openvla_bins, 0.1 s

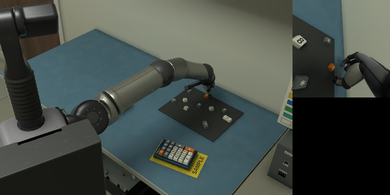R 278 -22 1568, 33 75 57, 5 -62 78, 8, tips 14 25 90, 15 54 91, 6 37 63, -9 34 56. Base. Camera 1787, 1 -78 -62

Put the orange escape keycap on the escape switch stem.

128 128 128 128 128 128 26 128 128 128 128 128 128 128 128 128 128 128 128 128 128 128
